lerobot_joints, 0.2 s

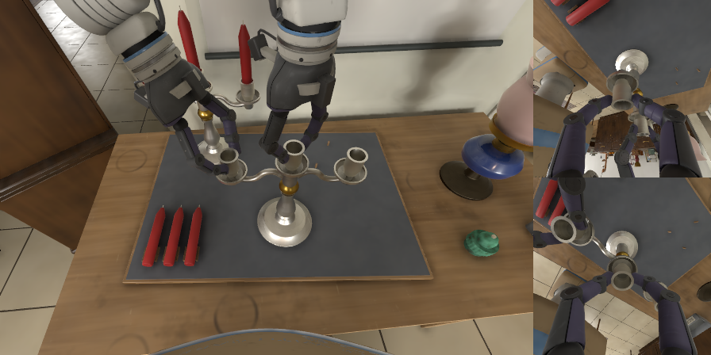R joints 147 -7 -126 95 -40 51 -111, 353 -43 254, 0 0 -100, 62 -79 0, 21, tips 0 -19 145, 0 19 146. L joints 117 23 -98 100 -60 37 -23, 354 57 235, -18 -43 -88, 92 -38 0, 24, tips 0 21 146, 0 -20 146. Torso joints 450. Base. Head -1 54. Camera 99 0 530, 59 -1 -81, -1 -100 0
{"right_j1.pos": 147.4, "right_j2.pos": -7.2, "right_j3.pos": -126.3, "right_j4.pos": 94.8, "right_j5.pos": -39.6, "right_j6.pos": 51.1, "right_j7.pos": -110.6, "right_grip.pos": 17, "right_thumb_x.pos": 0.0, "right_thumb_y.pos": -18.9, "right_thumb_z.pos": 145.5, "right_index_x.pos": 0.0, "right_index_y.pos": 19.2, "right_index_z.pos": 145.9, "left_j1.pos": 117.0, "left_j2.pos": 23.0, "left_j3.pos": -98.1, "left_j4.pos": 99.6, "left_j5.pos": -60.4, "left_j6.pos": 37.0, "left_j7.pos": -23.1, "left_grip.pos": 19, "left_thumb_x.pos": 0.0, "left_thumb_y.pos": 20.7, "left_thumb_z.pos": 145.8, "left_index_x.pos": 0.0, "left_index_y.pos": -19.9, "left_index_z.pos": 146.2, "t1.pos": 450.2, "forward.pos": 0.0, "left.pos": 0.0, "turn_left.pos": 0.0, "pan.pos": -0.7, "tilt.pos": 53.7}

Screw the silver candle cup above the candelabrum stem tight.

{"right_j1.pos": 145.5, "right_j2.pos": -5.9, "right_j3.pos": -123.4, "right_j4.pos": 94.4, "right_j5.pos": -44.3, "right_j6.pos": 50.0, "right_j7.pos": -96.0, "right_grip.pos": 5, "right_thumb_x.pos": 0.0, "right_thumb_y.pos": 7.6, "right_thumb_z.pos": 132.8, "right_index_x.pos": 0.0, "right_index_y.pos": -18.0, "right_index_z.pos": 126.0, "left_j1.pos": 117.0, "left_j2.pos": 23.0, "left_j3.pos": -98.1, "left_j4.pos": 99.6, "left_j5.pos": -60.4, "left_j6.pos": 37.0, "left_j7.pos": -23.1, "left_grip.pos": 7, "left_thumb_x.pos": 0.0, "left_thumb_y.pos": 13.2, "left_thumb_z.pos": 143.4, "left_index_x.pos": 0.0, "left_index_y.pos": -9.5, "left_index_z.pos": 143.0, "t1.pos": 450.2, "forward.pos": 0.0, "left.pos": 0.0, "turn_left.pos": 0.0, "pan.pos": -0.7, "tilt.pos": 53.7}
